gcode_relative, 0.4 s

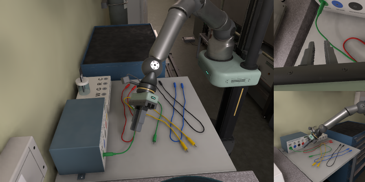R 574 592 85, 33 69 -65, 49 -71 -51, 20. Camera 589 1093 587, -4 -82 -57, -100 7 -3

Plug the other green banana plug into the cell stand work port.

G91 G1 X-33.0 Y-19.5 Z-3.8 A-9.6 B-4.5 C14.2 S19.7
